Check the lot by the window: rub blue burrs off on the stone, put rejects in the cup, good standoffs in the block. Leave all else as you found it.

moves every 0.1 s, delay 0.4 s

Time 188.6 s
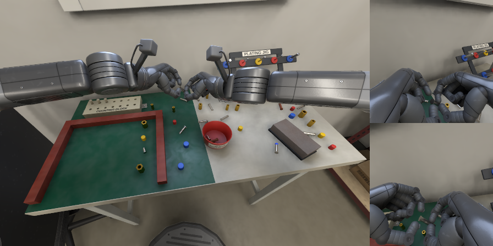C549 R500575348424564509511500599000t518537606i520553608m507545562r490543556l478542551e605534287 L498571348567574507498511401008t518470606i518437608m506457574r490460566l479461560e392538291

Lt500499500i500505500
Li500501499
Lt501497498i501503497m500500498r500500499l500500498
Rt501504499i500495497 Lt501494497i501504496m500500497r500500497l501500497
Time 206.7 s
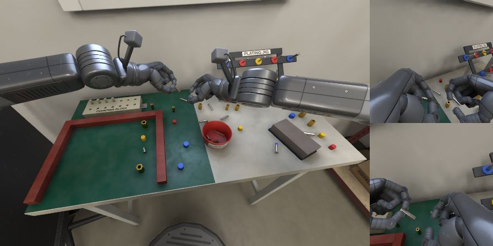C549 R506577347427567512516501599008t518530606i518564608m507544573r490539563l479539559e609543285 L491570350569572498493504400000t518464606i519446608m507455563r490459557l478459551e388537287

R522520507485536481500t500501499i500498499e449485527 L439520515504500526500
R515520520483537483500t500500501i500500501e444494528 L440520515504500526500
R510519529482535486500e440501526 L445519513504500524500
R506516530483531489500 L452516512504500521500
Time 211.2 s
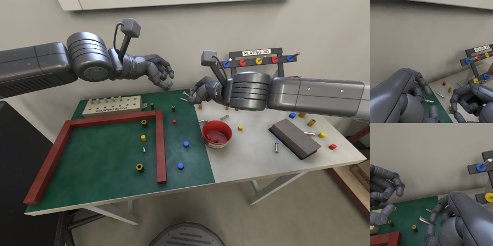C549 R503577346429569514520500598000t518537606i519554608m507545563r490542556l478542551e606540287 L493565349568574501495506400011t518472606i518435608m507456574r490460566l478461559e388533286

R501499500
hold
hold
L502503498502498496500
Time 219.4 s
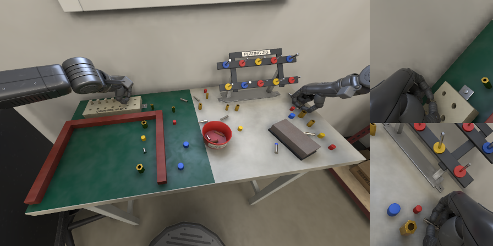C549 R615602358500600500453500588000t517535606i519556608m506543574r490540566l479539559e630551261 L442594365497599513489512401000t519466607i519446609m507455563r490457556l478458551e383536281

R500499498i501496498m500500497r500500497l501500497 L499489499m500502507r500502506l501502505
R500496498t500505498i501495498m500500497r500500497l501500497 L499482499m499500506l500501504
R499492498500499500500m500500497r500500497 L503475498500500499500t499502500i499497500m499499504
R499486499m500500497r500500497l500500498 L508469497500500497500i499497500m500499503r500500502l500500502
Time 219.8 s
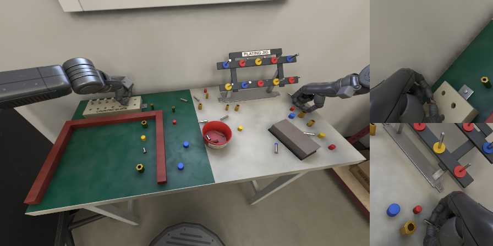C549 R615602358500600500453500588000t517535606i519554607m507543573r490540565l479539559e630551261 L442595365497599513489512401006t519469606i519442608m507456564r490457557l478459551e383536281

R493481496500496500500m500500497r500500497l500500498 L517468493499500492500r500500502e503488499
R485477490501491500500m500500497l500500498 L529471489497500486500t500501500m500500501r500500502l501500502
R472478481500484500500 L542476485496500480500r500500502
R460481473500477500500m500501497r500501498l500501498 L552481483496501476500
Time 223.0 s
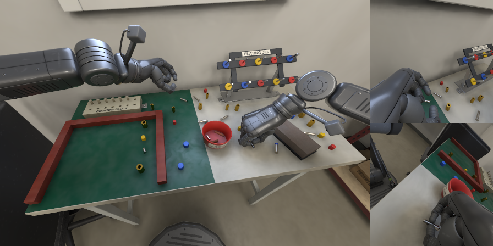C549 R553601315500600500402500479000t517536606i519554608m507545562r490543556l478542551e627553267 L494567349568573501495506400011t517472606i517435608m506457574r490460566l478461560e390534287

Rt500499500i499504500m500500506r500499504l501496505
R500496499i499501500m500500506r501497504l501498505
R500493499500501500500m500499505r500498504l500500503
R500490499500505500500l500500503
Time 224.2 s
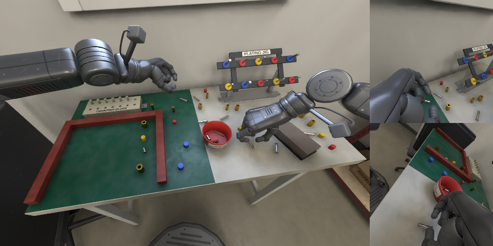C549 R553597315500600500400500505009t517530606i518564608m507543574r490540565l478539559e630551261 L494567349568573501495506400011t517472606i517435608m506457574r490460566l478461560e390534287

R501498498500541500500
R500498498500541500500
R500498499500541500500e495493513
R500498499500541500500
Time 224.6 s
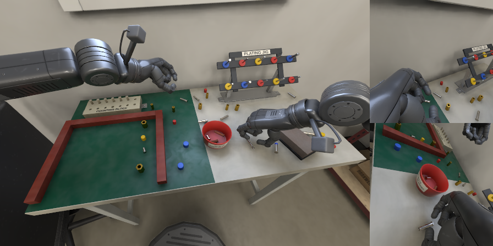C549 R554596315500600500417500556009t517530606i518565608m507543574r490540566l478539559e634548253 L494567349568573501495506400011t517472606i517435608m506457574r490460566l478461560e389534288

R500498498500542500500
R500498498501542500500
R501498497500542500500e477492537
R500499497500541500500
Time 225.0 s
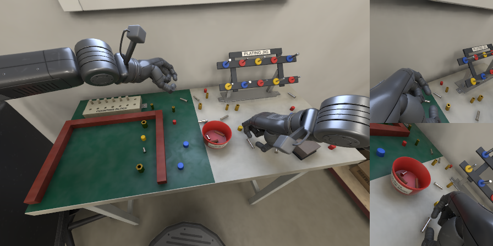C549 R554596315500600500461500592009t517530606i518565608m507543574r490540566l478539559e634546254 L494567349568573501495506400011t517472606i517435608m506457574r490460566l478461560e390534288

R500499497499541499500
R500499497499541499500e468484535
R500499497499540500500e467470528
R500498497500537500500e467463521
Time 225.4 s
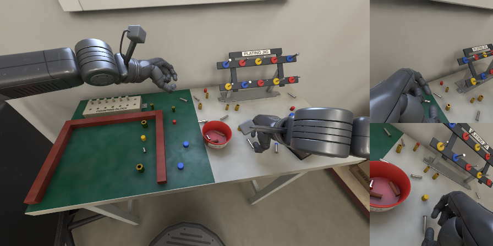C549 R555595314499600500518500598009t517530606i518565608m507543574r490540566l478539559e627543266 L494567349568573501495506400011t517472606i517435608m506457574r490460566l478461560e390534288

R499499497500534500500e470464516
R500498498500526499500e475472511
R500498498499517500500e482480505
R501499498499508500500
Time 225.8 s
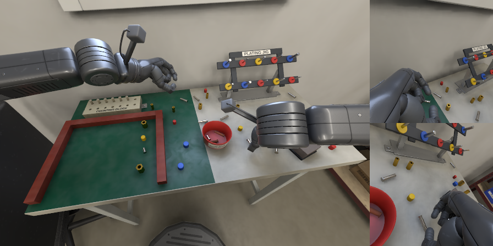C549 R555596313500600500568500573009t517530606i518565608m507543574r490540566l478539559e614537280 L494567349568573501495506400011t517472606i517435608m506457574r490460566l478461560e390533287

R501500499500503500500
hold
R500499499
hold
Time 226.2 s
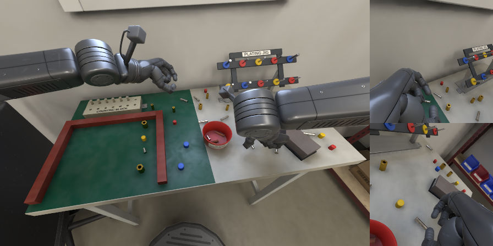C549 R555595313500600500590500543009t517530606i518565608m507543574r490540566l478539559e604525284 L494567350568573501495506400011t517472606i517435608m506457574r490460566l478461560e390534287

R500502499500499500500e499498500
R500506499500498500500e498496500
R500511499500496500500e497494500
R500514499500496500500e498496501
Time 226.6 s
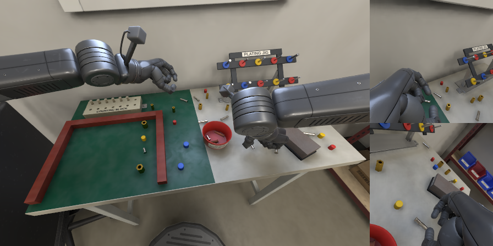C549 R555596313500600500591500540009t517530606i518565608m507543574r490540566l478539559e604525284 L494568350568573501495506400011t517472606i517435608m506457574r490460566l478461560e390534288

R501513499500497500500t500505500i500495500
R501510499
R500505499i500495500
Ri501495500
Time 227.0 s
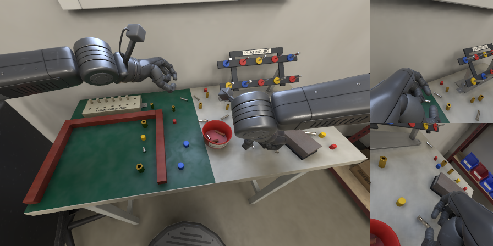C549 R555598312500600500590500544009t517530606i518565608m507543574r490540566l478539559e603523284 L494567349568573501495506400011t517472606i517435608m506457574r490460566l478461560e390533287

Rt500501500i501495500
Rt500501500i501495500
Rt500502500i500495500
Rt500499500i500499500
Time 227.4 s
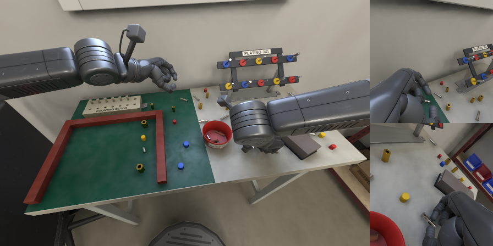C549 R555602312500600500589500545002t517534606i518559608m507543574r490540566l478539559e602524285 L494567349568573501495506400011t517472606i517435608m506457574r490460566l478461560e390533287

R501500499t500501498i500498498m500500499r500500499
Rt501504497i501496497m500500497r500500497l501500497
R501499499t501505497
R500497499t501506498i501495498m500500497r500500497l501501497
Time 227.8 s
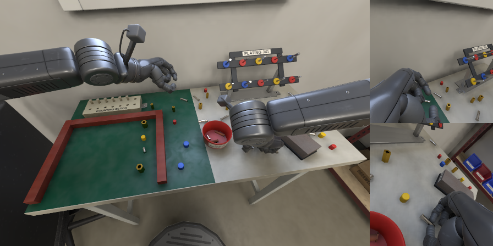C549 R555602312500600500589500545000t517535607i519554608m507543574r490540566l478539559e602524285 L494567349568573501495506400011t517472606i517435608m506457574r490460566l478461560e390533287

R499493500501499501500m500500497r500500497l501501497
R499489503502498501500m500500497
R496485511505494503500i501495497m500500497r500500497l500500498
R492482521509489505500m500500497l500500498
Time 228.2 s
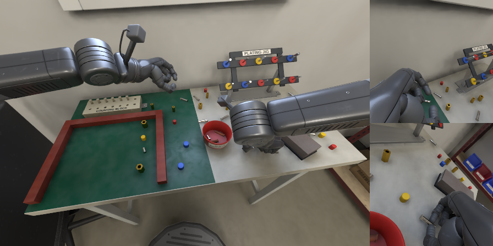C549 R555602312500600500589500545000t518536605i519554607m507544572r490540563l479539557e602524285 L494567349568573501495506400011t517472606i517435608m506457574r490460566l478461560e390533287

R488479532513482509500m500500497r500501497l500500498
R483476542516477512500e521501484
R477475544518473516500m500500497l500501499e524506482
R471475540518471519500e525514483
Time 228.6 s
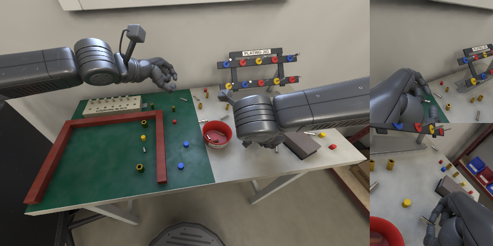C549 R553598316497600505586500550000t518536606i519554608m507544567r490540559l479540554e603522284 L494567349568573501495506400011t517472606i517435608m506457574r490460566l478461560e390533287

R463475529516471521500m500501498r499501499l500501499e523518486
R455474518514471523500e517519491
R449475510512472523500e509519497
R447477506509474522500r500502499l500501499e502518505
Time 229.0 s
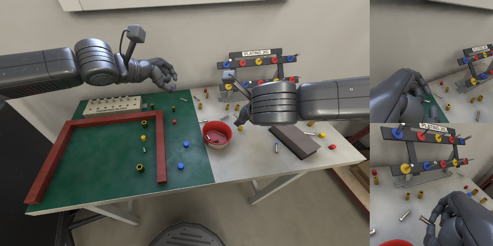C549 R544589333475594521565501576000t518536606i519554608m507544564r490541557l479540552e610523278 L494567349568573501495506400011t517472606i517435608m506457574r490460566l478461560e390533287

R448482506506478519500e493514513
R453490509503484515500
R460495514502490510500
R468501515
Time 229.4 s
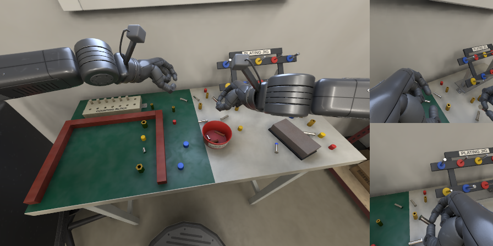C549 R524578340440577519531500595000t518536606i519554608m507545563r490542556l478541551e617530275 L494567349568573501495506400011t517472606i517435608m506457574r490460566l478461560e390534287

R477502513
R485502509
R492501505
R497500502
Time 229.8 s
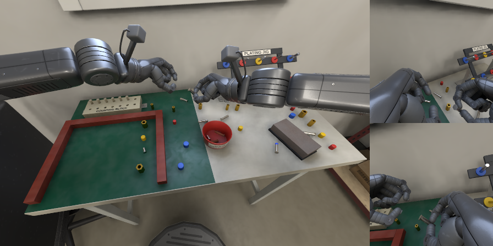C549 R506574344424565509511500599000t518536606i519554608m507545563r490543556l478542550e612534281 L494567349568573501495506400011t517472606i517435608m506457574r490460566l478461560e390533287

hold
hold
hold
hold
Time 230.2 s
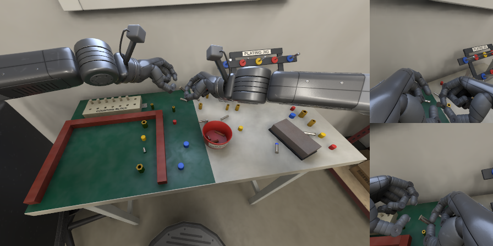C549 R500575348424565508511500599000t518536606i519554608m507545563r490543556l478542550e606536287 L494567349568573501495506400011t517472606i517435608m506457574r490460566l478461560e390533287

R501499499
R502499499
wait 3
L504502498499501501500
L507505498499501502500
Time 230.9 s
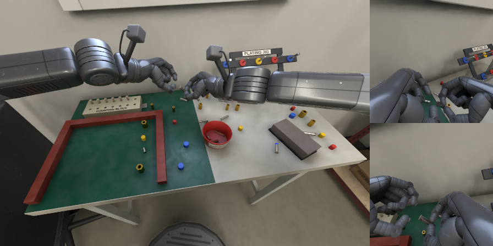C549 R500575348424564509511500599000t518536606i519554608m507545563r490543556l478542550e605536287 L494567349568573501495506400011t517472606i517435608m506457574r490460566l478461560e390533287

L509508498
L510509498500501501500t500497500i500503500
L509508497t500495500i500505500
L507505498
Li500505500
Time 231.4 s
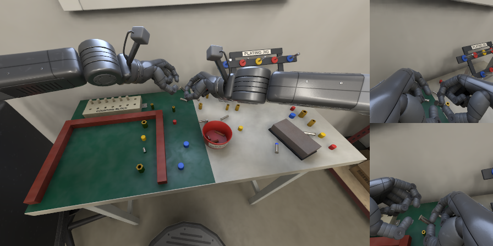C549 R500575348424564509511500599000t518536606i519554608m507545563r490543556l478542550e606536287 L496569349567574500494505400011t517472606i517435608m506457574r490460566l478461560e391533288

Li501505500
Lt500498500i501505500
Lt500497500i500505500
L501499499t500501500i500501500
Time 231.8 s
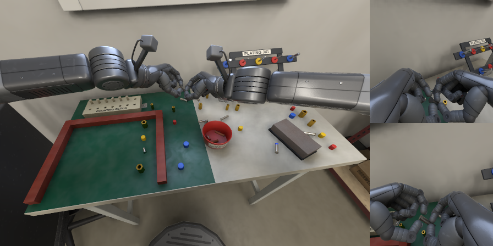C549 R500575348424564509511500599000t518536606i519554608m507545563r490543556l478542550e605536287 L499572349567574499493505400005t517468606i518438608m506457574r490460566l478461560e393534291

Lt501499498i501502498m500500499r500500499l501500499
Lt501496497i501504496m500500497r500500497l501500497
Rt501503499 Lt501495497i501505497
R500498499t500501500i500498499 L500498499t500495498i500505498m500500497r500500497l500500497
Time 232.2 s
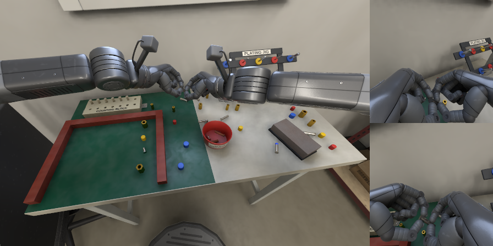C549 R500575348424564509511500599000t518536606i519554608m507545563r490543556l478542550e606536287 L499572349567574499493505400001t517466607i518443609m506457574r490460566l478461560e393534291

Rt500499500i500501500e499497500 L499497499m500500497r500500497
R499499499t500499500i500502500 Lt500498500i500502500m500500497r500500497l500500498
Rt500498500i500502500 Lt500499500i500501500m500500497l500499498
Rt500495501i499507500m500499503r500499502l500499501 Lt500498500i500501500r500499499
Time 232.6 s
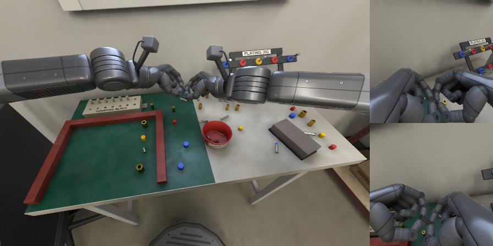C549 R500575348424564509511500599000t518536606i519554608m507545563r490543556l478542550e606536287 L499572349567574499493505400000t518464605i519446607m506457571r490460563l479460557e393534291

R501499499t500494500i499508500m500499506r500496504l501498505 L500499499m500499499
R503500498t500497500m500500506r500499505l500498504 L498496499i500502500r500498499
R506502498m499500506r500499503l501499506 L496494499t500498499
R508501498m499500506r500501504l501499504 L494493500500500501500t500498499i500503499
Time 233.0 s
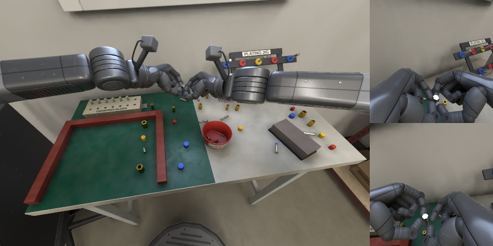C549 R500575348424564509511500599001t518534606i519556608m507545563r490543556l478542550e605536287 L499572349567574499493505400000t517464605i519447607m506457567r490460560l478460554e393534291

R509500497l501499504 L492494501500500502500t501497499i501503498m500500499r499499499l500500499
R508498497m500500502r500501503l500500502 L494496501t501496499i501504498m500500498r499499498l500499498
Rm500500501r500500502 Li501504498m500500497
L500500499t500496498r500499498l500499498
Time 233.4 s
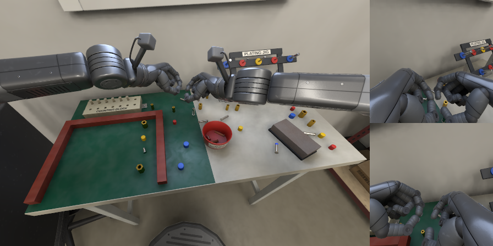C549 R501576348424564509511500599008t518530606i518563608m506544571r490541561l478540556e606536286 L497571349567574499493505400000t517462605i519448607m506456567r490458559l478459554e392534290

Rr500499501 Lt500496498m500499498
Rt500499500i500501500r500499501 L500499499t500499500i500501500
R502500499500502498500t499496500i499504500 L498499494500499502500t500501500i500499500m500500501r500501501l501501501
R503503498499505494500 L494499488500498504500t500505501i499493501m500501505r500500503l500500503
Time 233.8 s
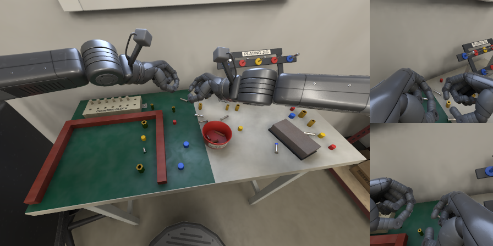C549 R504576348424564509511500599008t518530606i518564608m506543574r490541565l478539559e608536285 L495570349566575499493505400000t518461605i520450607m506456564r490457557l478458552e391533289

R505508497498510488500 L487500476500496509500t500507502i499490501m500501507r500502508l501502507
R507513497496515482500 L479502466499495513500i498490501m500500506r500501504l500501504
R509516497493520477500e465474515 L475503459498494516500t500504500m500500506r500501503e490487484
R510519498490524474500e453471518 L474504457497493517500m500500505r500500502l500500502e492485485
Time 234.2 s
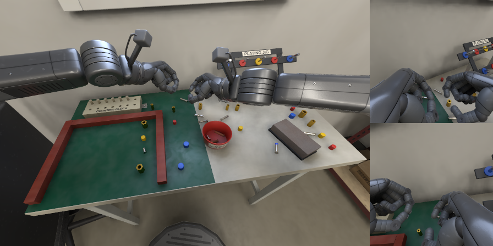C549 R504576348425566510513500599012t517528606i518566608m506543574r490540566l478539559e608536285 L495570348564577500494505400000t518462605i520448607m506455564r490458557l478459552e391533289

R512520498487525473500e446475519 L479503464497494514500
R512521498485525474500e443484518 L485502475498495510500m500500501r500500502e499494495
R511519498484523476500e445492516 L493501486499497506500e501495498
R510518498484521479500 L498500494499499503500r500501501l501501501
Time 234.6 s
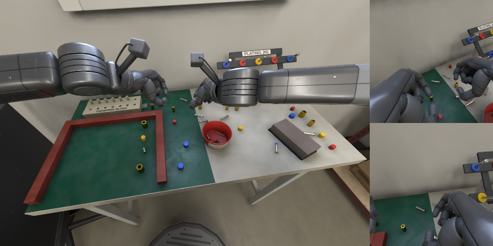C549 R508583347449584519535500594014t517527606i517568608m506543574r490540566l478539559e600530289 L486572335550587502501502400006t518468607i518438608m506456572r490459563l478460557e387530283

R509513498487517485500 L501498498r500501501
R506509498490512490500
R504505498494507495500
hold
